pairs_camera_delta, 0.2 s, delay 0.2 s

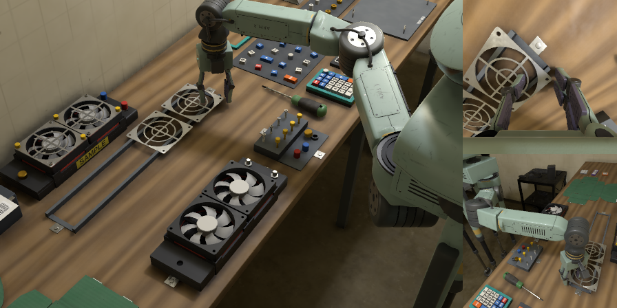R -42 -157 1623, 0 73 69, 98 -14 15, 54. Base. Camera 1025, 1 -73 -68

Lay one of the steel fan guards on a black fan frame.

position x=+0 y=+1 z=+0 rotation rx=+0.0 ry=-0.3 rz=+0.3 grip=-22 | base forward=+0 left=+0 turn_left=+0.0
